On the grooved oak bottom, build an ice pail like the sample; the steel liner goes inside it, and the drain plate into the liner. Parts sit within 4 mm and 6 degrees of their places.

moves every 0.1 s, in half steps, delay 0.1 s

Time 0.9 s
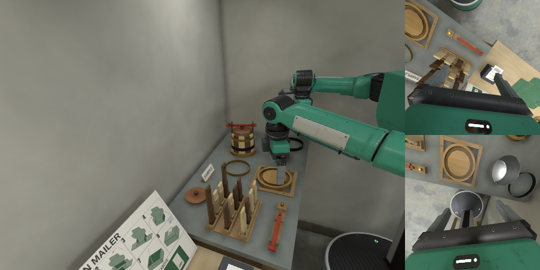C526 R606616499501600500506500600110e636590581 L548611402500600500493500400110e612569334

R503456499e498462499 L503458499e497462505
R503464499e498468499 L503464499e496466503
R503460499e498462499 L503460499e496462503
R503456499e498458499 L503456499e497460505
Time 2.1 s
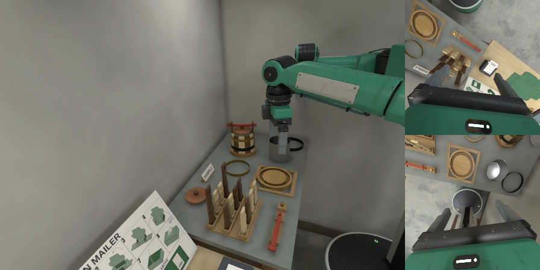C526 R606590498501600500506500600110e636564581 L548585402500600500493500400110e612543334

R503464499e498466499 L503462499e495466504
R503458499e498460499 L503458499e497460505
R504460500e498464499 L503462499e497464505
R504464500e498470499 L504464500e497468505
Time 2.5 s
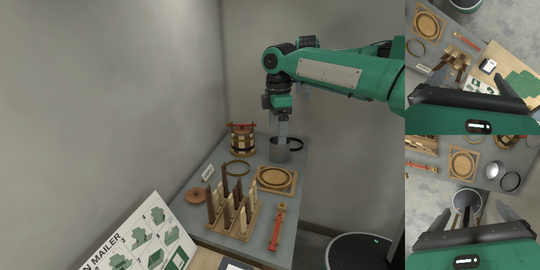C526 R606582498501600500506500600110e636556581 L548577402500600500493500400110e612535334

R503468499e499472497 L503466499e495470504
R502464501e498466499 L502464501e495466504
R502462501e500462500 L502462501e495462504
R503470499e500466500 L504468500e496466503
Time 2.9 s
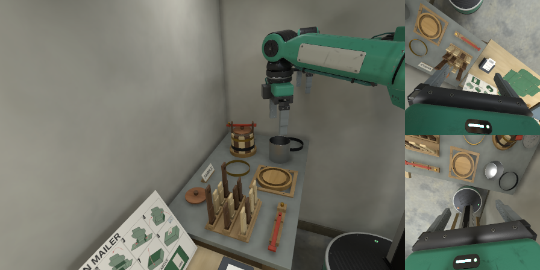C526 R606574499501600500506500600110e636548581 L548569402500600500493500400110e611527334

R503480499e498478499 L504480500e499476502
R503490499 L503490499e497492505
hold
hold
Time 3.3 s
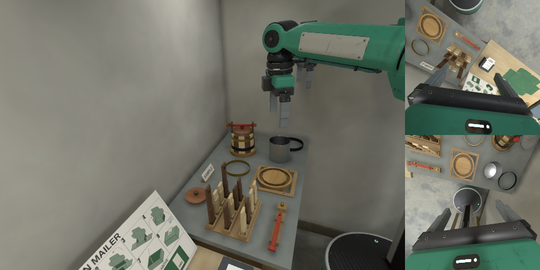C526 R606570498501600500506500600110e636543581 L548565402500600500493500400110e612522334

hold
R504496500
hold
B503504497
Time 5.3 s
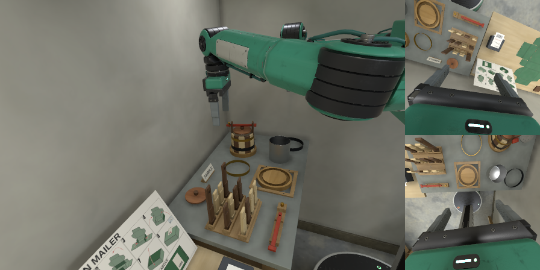C526 R588569492501600500532500595110e639543563 L507564415500600500466500406110e549522331

B514536431
B515537428
B515537428
B514535430
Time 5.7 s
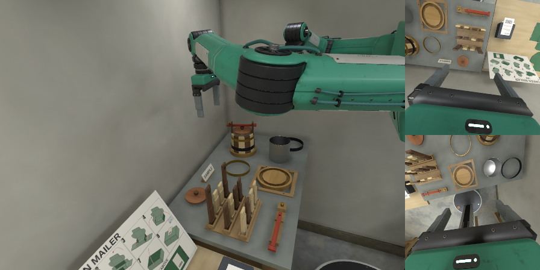C526 R594570497501600500551500586110e659543557 L499565437500600500448500414110e524522348

B513533435
B512529443
B509524454
B506518465
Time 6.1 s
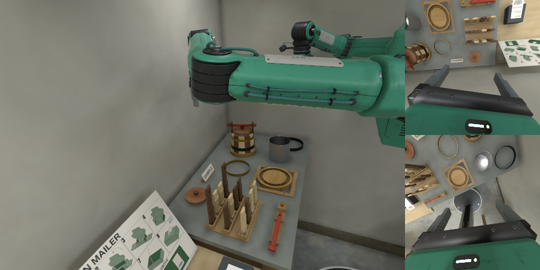C526 R602570501501600499567500574110e678543547 L497565462500600500432500427110e504522369

B504511478
hold
hold
hold
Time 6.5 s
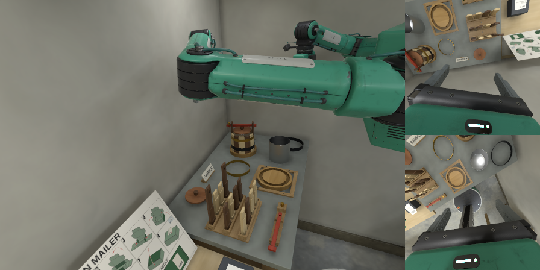C526 R605569502501600499572500569110e685543542 L498565470500600500427500432110e498522377

hold
hold
hold
hold
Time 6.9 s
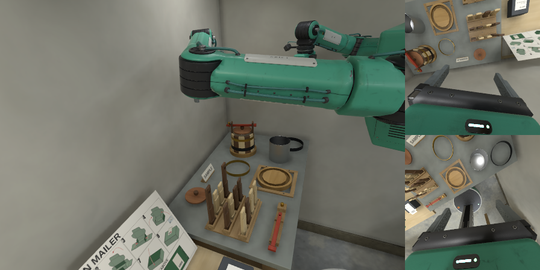C526 R606570502501600499572500570110e685543542 L498564471500600500427500432110e498522377

hold
hold
R503480508e502480501 L514522489500484500494
R501468525500502500500e511458501 L527552482500466500483
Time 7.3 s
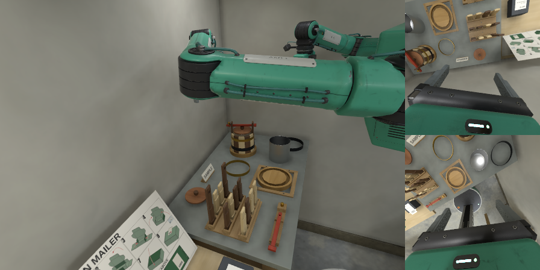C526 R606569502501600499572500570110e684543542 L498565470500600500428500430110e498522377

R496502556500506500500e531462500 L540582473500448500500
R493548584500510500500e540492500 L550600467500432500489
R495570598502512501500 L558612466500426500500
R495574603502510501500 L558614466500424500488
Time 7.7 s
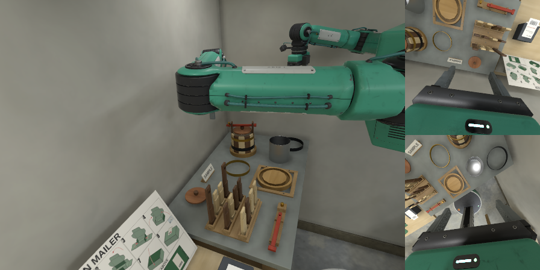C526 R604573516501600499576500565110e691537542 L508585464500600500465500406082e496529372

R495576603502510501500 L558612465500424500500
R494576600502510501500 L557612464500424500489
R494576600502510501500 L557612464502424501500
R493574597502510501500 L555612463502426501488e504552497
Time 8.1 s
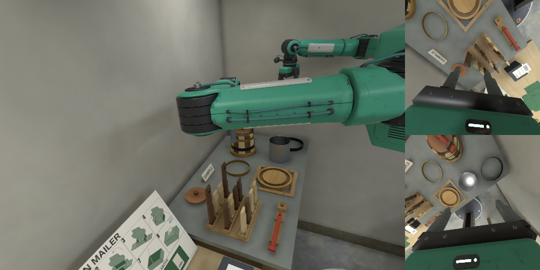C526 R603590539501600499580500559110e695544542 L520610457500600500522500402059e495540368

R493574597502510501500 L558614462500424500500
R493572593502510501500 L557614464500424500489
R496556574503508499500 L557612464500424500500
R498536548503506499500 L553606466500430500500
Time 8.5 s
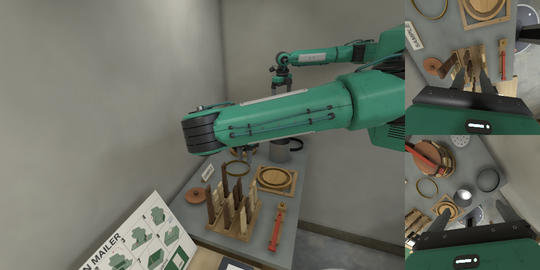C526 R601606561501600499585500553110e693549541 L533636450500600500571500430036e497553367

R498516521 L538584474502452501500
L519556485502476501500
L505526494
L501508498500498500497
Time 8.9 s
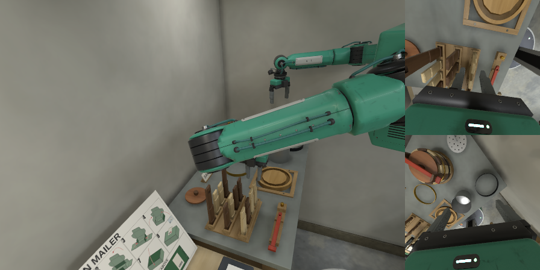C526 R601609565501600500586499551110e691551541 L539652446500600500589500455036e500566367

L501502498500498500497
hold
hold
hold
hold
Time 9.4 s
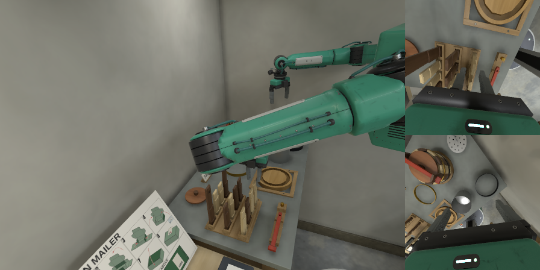C526 R600609565501600500586499552110e691551541 L539653446500600500590500456033e500567367

hold
hold
hold
R500496496 L502496496
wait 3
L502518496
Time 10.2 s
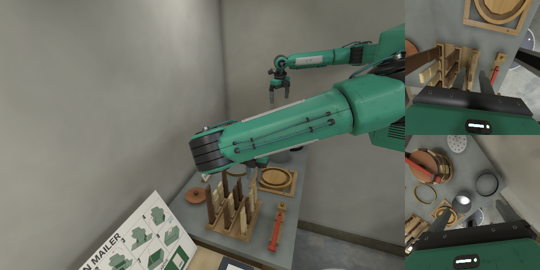C526 R600609565501600500586499551110e691551541 L540653445500600500590500456033e500566367

L503536495
L505542494501502498500
L505536496503502499467e506514505
L505522496e504506506
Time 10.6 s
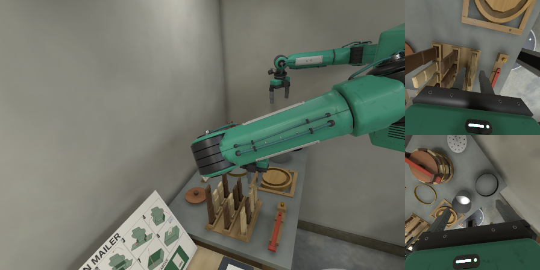C526 R600609565501600500586499551110e691551541 L540659445500600500589500455033e501570367

hold
hold
L501494498
L501468498
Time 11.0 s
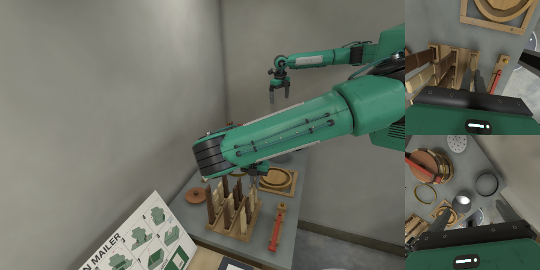C526 R600609565501600500586499551110e691551541 L540662445500600501589500455010e501570367

L504438502500498500500
L520416519500488500500
L541414539498474499500
L566448569500460500500
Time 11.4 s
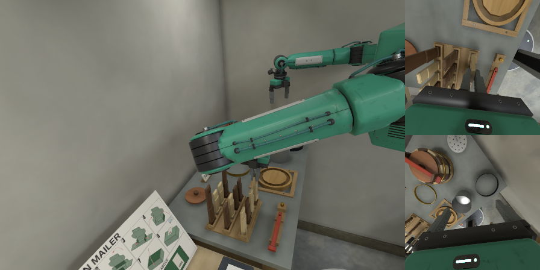C526 R600609565501600500586499551110e691551541 L542650447500600501591500458010e500566368

L585490593500448500500e537530613
L593514599500444500500e553542621
L593516599502442501500e563544615
L594518597502442501500
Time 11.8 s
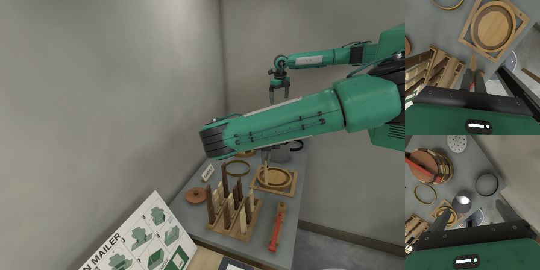C526 R600609565501600500586499551110e691551541 L561646468500600500600500499010e510573396

L594518597502442501500
L592520596502442501500
L584520590502446501500
L559528564502462501500
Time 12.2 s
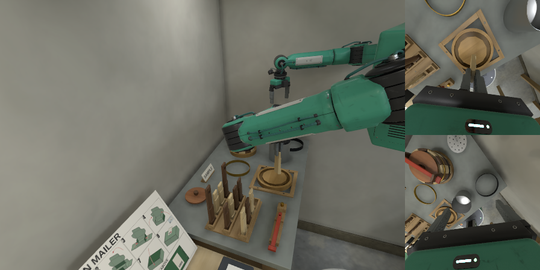C526 R601609565501600500586499552110e691551541 L580650487500600500593500537010e525580413

L531532532503480499500
L509520509503492499500
L498506499
L499500497
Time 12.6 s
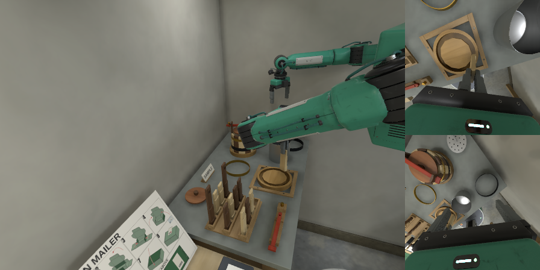C526 R601609565501600500586499551110e691551541 L589655497500600500584500555010e536585421

hold
hold
hold
L500500496503498499500
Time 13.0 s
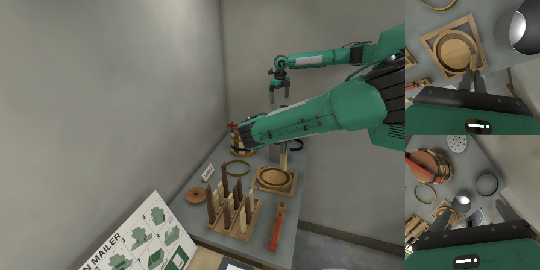C526 R601609565501600500586499552110e691551541 L589656497500600500584499555010e536585421

L501502494
L501508494
L500512496
L501516498
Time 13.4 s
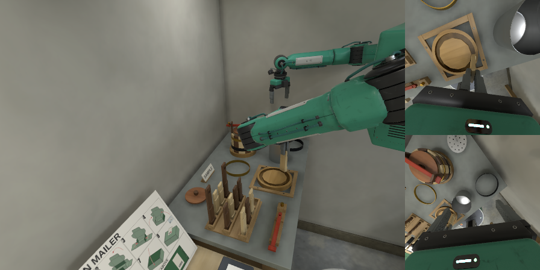C526 R600609565501600500586499551110e691551541 L589657497501600501583498555010e536586420

L501516498
L501514498
L499512497501500498500
L500506496
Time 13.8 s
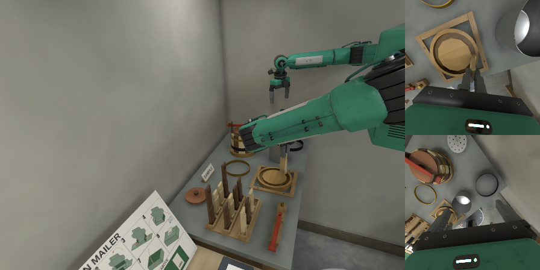C526 R600609565501600500586499552110e691551541 L589661497500600501583499555010e537587420

hold
hold
hold
L499498497
hold
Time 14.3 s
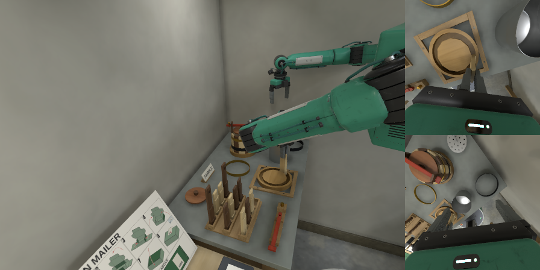C526 R601609565501600500586499551110e691551541 L589661497501600501583498555010e537587420

hold
hold
L502498496502500501524
hold
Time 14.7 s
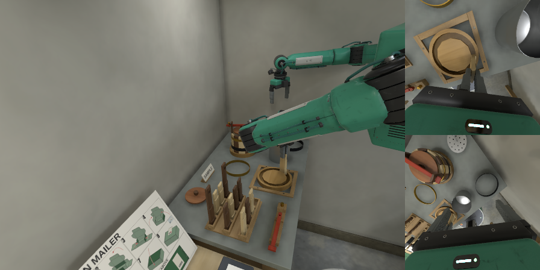C526 R601609565501600500586499551110e691551541 L589661497501600501583498555010e537587420

hold
L499498497
L499488497
L498462495
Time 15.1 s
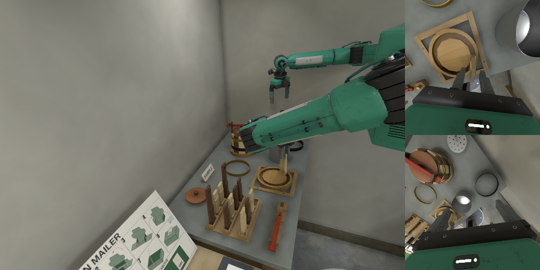C526 R601609565501600500586499551110e691551541 L589661497501600502583498555034e537588420

L483440485498508499500
L448436460498526499500
L415448439500540500500
R498496495500500500500 L393472423500548500500
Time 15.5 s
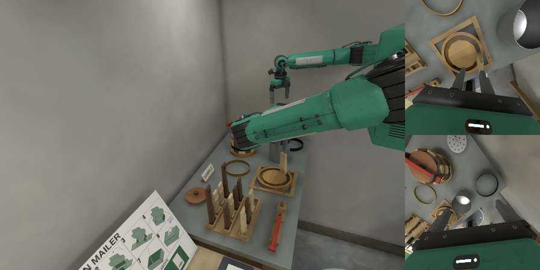C526 R601609565501600500586499551110e691551541 L578648490501600501592499540034e524580413

L385492417500552500500
L388500416498554499500
L389500419498554499500
L388500420500552500500
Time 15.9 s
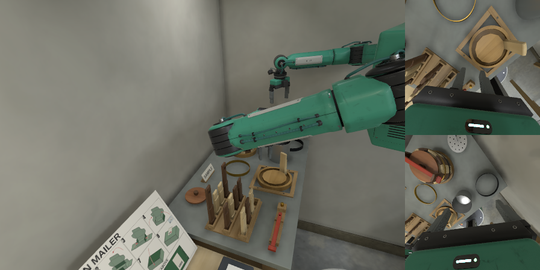C526 R600609565501600500586499552110e691551541 L556648474501600501600499505034e511574397

L387502418499554502500
L389500419499554502500
L404504429500546500500
L437518452500530500500
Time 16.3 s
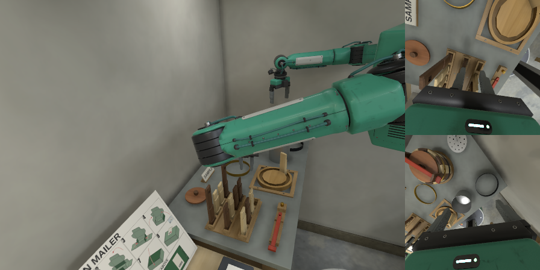C526 R600609565501600500586499551110e691551541 L529648455501600501593500462034e500565370

L469524477500516500500e497496487
L488514492e499496502
Le500500504
L503498499499500502500
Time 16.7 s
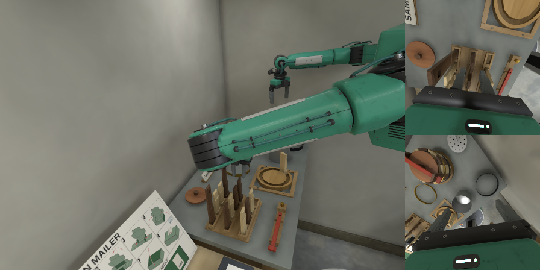C526 R600609565501600500586499551110e691551541 L524652452501600501590500455034e499565367

L502498496
hold
R502498496
L501506498
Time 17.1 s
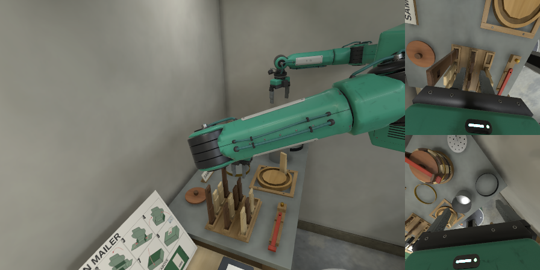C526 R600609565501600500586499552110e691551541 L525652452500600501589500455034e499565367

L500526500
L501540498
L501544498
L501536498500500500466
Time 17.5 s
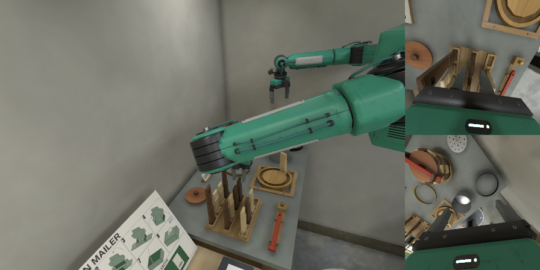C526 R601609565501600500586499551110e691551541 L525659452500600501590500455034e500567368

L499518497
hold
hold
L501488498
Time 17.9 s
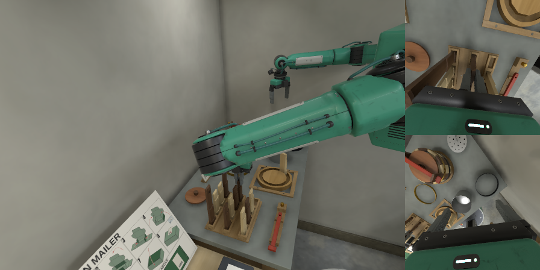C526 R601609565501600500586499552110e691551541 L524662453500600500590500455010e501570369

L501462498
L510432503500498500500
L531406514500494500500
L560404528500488500500
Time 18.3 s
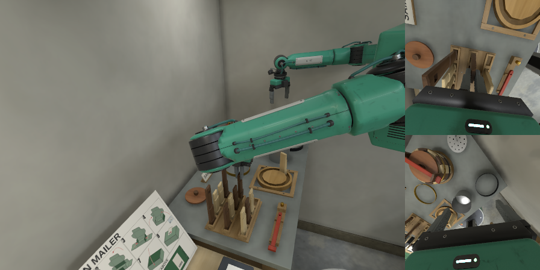C526 R600609565501600500586499551110e691551541 L526652453500600501590500457010e500567368

L588428543500482500500
L610450554500476500500e519500586
L616460559500474500500e529506598
L616462559500476500500e535508599
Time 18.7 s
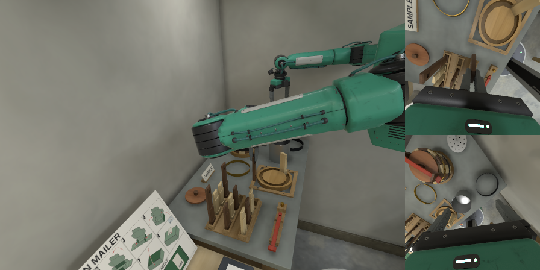C526 R601609565501600500586499551110e691551541 L546637464500600501596500471010e501563380

L613462555501476498500e542508598
L613460555501474498500
L615460556501474498500
L610472554501476498500
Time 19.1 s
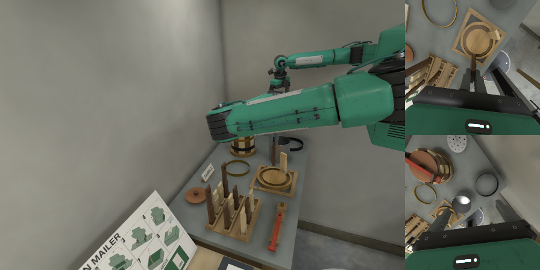C526 R601609565501600500586499552110e691551541 L572629477501600500599499490010e510565402

L608492553501476498500
L588524543500480500500
L547562522502490501500
L512588504
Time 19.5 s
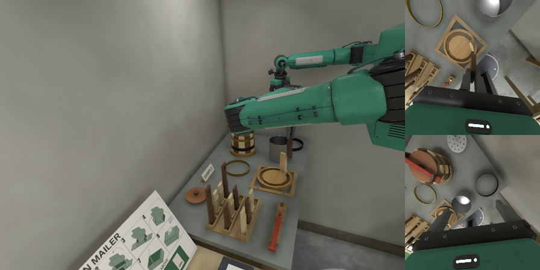C526 R601609565500600500586500551110e691551541 L593631488501600500600499506010e525568420

L496598494
L495588493
L498570495
L501548498
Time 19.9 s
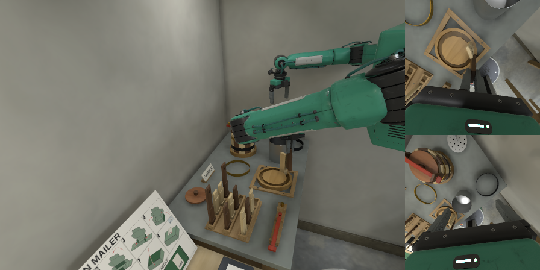C526 R600609565501600500586499552110e691551541 L593651488501600501600498506010e530578419

L501524498
hold
hold
L500498496
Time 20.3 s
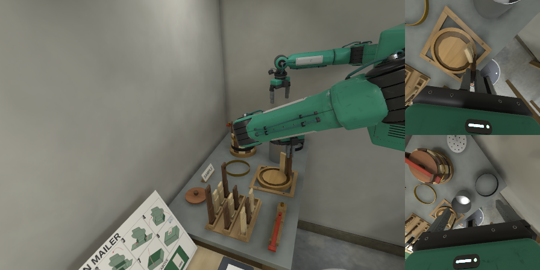C526 R601609565500600500586500551110e691551541 L593656488501600501600499506010e531581419

hold
hold
L495500502
L489504503498498499500
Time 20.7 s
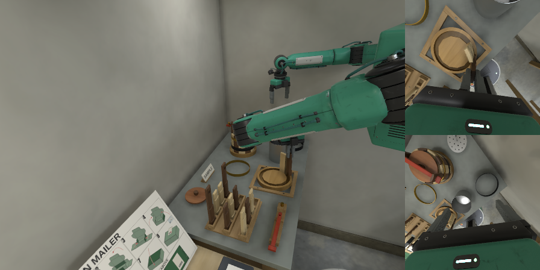C526 R601609565501600500586500552110e691551541 L593656488501600501600499506010e531582419

L491508500
L496512498500500500500
L499516497
L502518496
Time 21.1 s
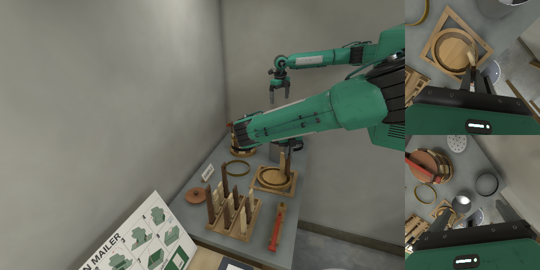C526 R601609565501600500586499551110e691551541 L591658489502600500600498507010e532582419

L502516496
L501510498
L501504498
hold
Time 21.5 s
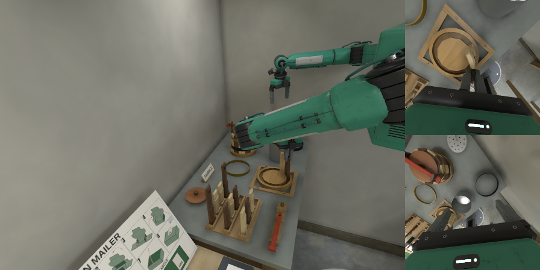C526 R601609565500600500586500552110e691551541 L591662489501600500600499507010e533584419

hold
L499498497
hold
hold
hold
